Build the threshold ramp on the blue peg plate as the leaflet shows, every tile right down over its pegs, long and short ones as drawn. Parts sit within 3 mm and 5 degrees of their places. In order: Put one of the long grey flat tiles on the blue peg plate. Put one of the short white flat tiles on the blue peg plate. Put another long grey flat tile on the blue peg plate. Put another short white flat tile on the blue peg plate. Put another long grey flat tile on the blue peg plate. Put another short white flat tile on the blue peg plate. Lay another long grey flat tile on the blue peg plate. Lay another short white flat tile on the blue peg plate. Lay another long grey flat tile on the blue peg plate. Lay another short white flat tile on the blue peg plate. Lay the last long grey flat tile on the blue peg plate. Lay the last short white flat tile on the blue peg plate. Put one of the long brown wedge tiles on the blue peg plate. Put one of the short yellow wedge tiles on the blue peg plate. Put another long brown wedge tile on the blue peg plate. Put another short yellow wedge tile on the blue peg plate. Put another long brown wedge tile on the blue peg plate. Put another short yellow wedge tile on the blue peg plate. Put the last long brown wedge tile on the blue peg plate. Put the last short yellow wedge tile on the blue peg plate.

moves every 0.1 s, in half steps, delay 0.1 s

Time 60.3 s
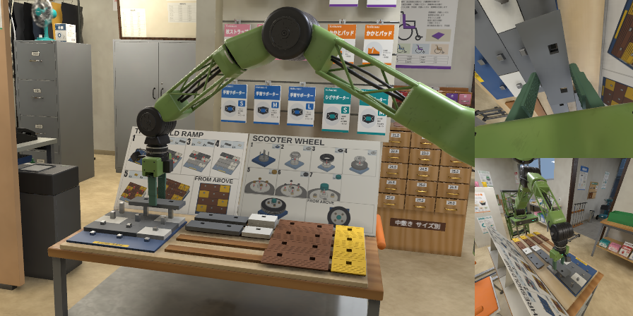C511 R443602592501600500524500597055e533478552

R500518500
R500524500
R500530500
R500528500
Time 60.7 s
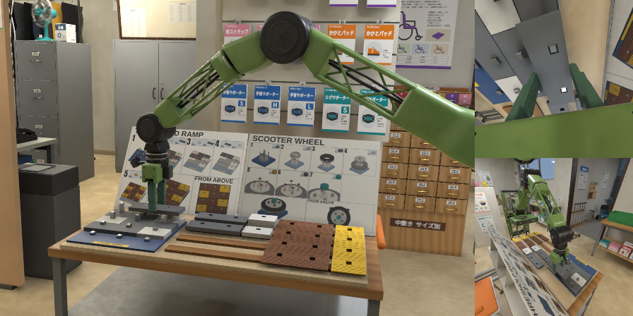C511 R443607592500600500524500597055e531481553

R500522500
R500516500
hold
R500502500
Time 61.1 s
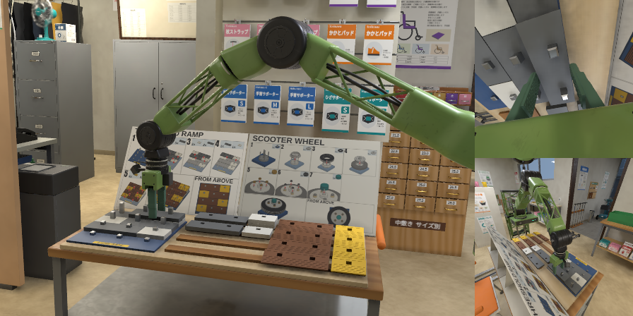C511 R443611592500600500524500597055e530483553

hold
hold
R500500500500500500510
R500500500500500500505
hold
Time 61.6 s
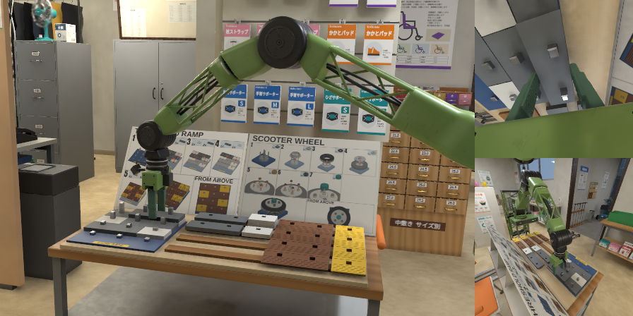C511 R443611592500600500524500597059e531483553

hold
R500498500
R500482500
R503464500
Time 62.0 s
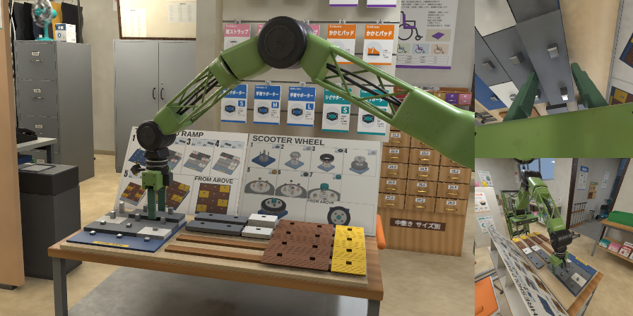C511 R443610592500600500524500597060e531482553

R516448500
R533446499500500500510
R562458497
R586478495
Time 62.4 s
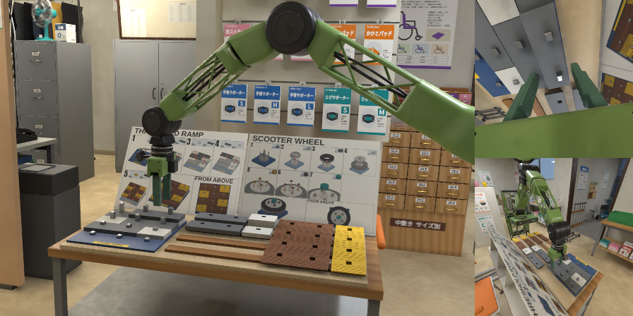C511 R451599592500600501524500597068e538471552

R599490495
R603496494
R603500494
R603500494
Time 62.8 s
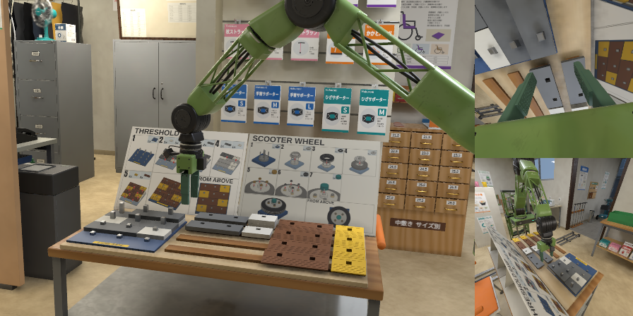C511 R473598591499600501524500597070e549456552

R603498494
R603498494
R603500494
R603500494
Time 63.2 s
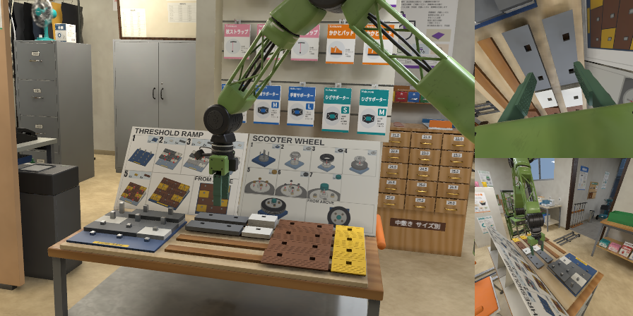C511 R496598589499600501524500597070e560445553

R602500495
R602500495
R596506495
R587514497
